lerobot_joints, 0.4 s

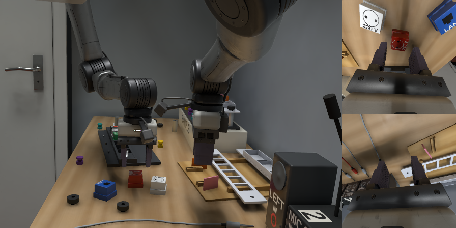R joints 46 54 -97 119 44 -68 -82, 303 -241 124, 0 0 -100, 38 92 0, 49. L joints 14 3 -81 95 14 -94 -21, 191 -96 66, 0 0 -100, -98 22 0, 49. Torso joints 553. Camera -14 -864 362, 35 91 -21, 94 -34 6
{"right_j1.pos": 45.7, "right_j2.pos": 54.4, "right_j3.pos": -96.9, "right_j4.pos": 119.3, "right_j5.pos": 43.9, "right_j6.pos": -68.5, "right_j7.pos": -81.8, "right_grip.pos": 52, "left_j1.pos": 13.8, "left_j2.pos": 3.4, "left_j3.pos": -80.8, "left_j4.pos": 95.1, "left_j5.pos": 14.0, "left_j6.pos": -94.1, "left_j7.pos": -21.1, "left_grip.pos": 52, "t1.pos": 552.8}

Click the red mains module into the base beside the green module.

{"right_j1.pos": 45.7, "right_j2.pos": 54.4, "right_j3.pos": -97.0, "right_j4.pos": 119.3, "right_j5.pos": 43.8, "right_j6.pos": -68.5, "right_j7.pos": -81.8, "right_grip.pos": 52, "left_j1.pos": 13.7, "left_j2.pos": 3.3, "left_j3.pos": -80.9, "left_j4.pos": 94.4, "left_j5.pos": 13.9, "left_j6.pos": -93.3, "left_j7.pos": -21.3, "left_grip.pos": 52, "t1.pos": 552.9}
